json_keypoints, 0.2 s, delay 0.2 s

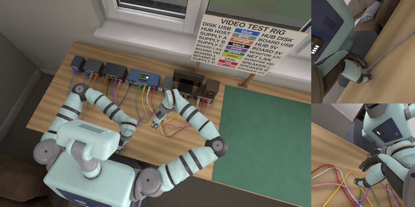R 434 -188 852, 0 0 -100, -84 53 0, 30, tips 13 18 104, 20 60 105, 6 61 105. L 269 -12 772, 0 0 -100, 95 -30 0, 26, tips 13 -20 104, 20 -59 105, 6 -59 105. Base. Camera 174 -251 1792, 36 11 -93, 26 -96 -1
{"right": {"points": [433.9, -187.6, 971.6, 455.5, -200.9, 851.6, 413.3, -174.2, 851.5], "thumb": [12.9, 18.0, 104.3], "index": [20.3, 60.1, 105.2], "middle": [5.7, 60.9, 105.4]}, "left": {"points": [268.9, -11.9, 892.1, 291.2, -18.5, 772.1, 247.1, -4.6, 772.1], "thumb": [13.3, -19.9, 104.5], "index": [20.1, -58.9, 105.1], "middle": [5.7, -58.6, 105.2]}, "base": [0.0, 0.0, 0.000]}

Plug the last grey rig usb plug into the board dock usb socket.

{"right": {"points": [433.9, -187.6, 971.6, 455.5, -201.2, 851.7, 413.2, -174.4, 851.5], "thumb": [13.0, 17.7, 104.4], "index": [20.2, 60.2, 105.2], "middle": [5.6, 61.2, 105.3]}, "left": {"points": [268.7, -13.5, 890.8, 288.3, -19.3, 770.8, 249.0, -6.9, 770.8], "thumb": [12.3, -24.1, 104.5], "index": [20.1, -55.9, 105.1], "middle": [5.7, -56.2, 105.1]}, "base": [0.0, -0.1, 0.000]}
